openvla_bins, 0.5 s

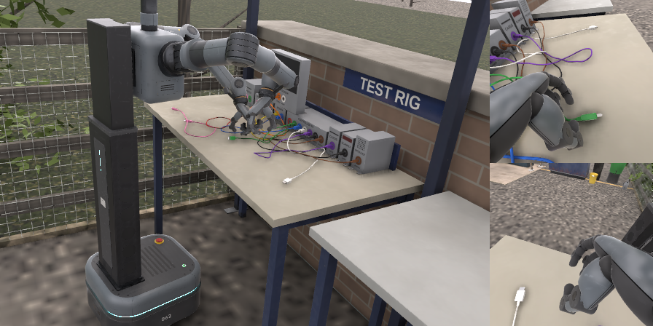R 70 -108 1657, 27 96 6, -89 27 -38, 18, tips 17 23 108, 26 71 109, 6 44 75, -13 40 67. L -29 -127 1989, -39 92 7, -82 -38 44, 16, tips 17 -24 108, 26 -68 109, 6 -44 75, -13 -40 67. Base. Camera 1568, 7 -91 -41

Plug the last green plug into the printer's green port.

128 128 128 128 128 128 49 128 128 128 128 128 128 128 128 128 128 128 128 120 132 124 134 132 121 43 128 128 128 128 128 128 128 128 128 128 128 128 128 128 128
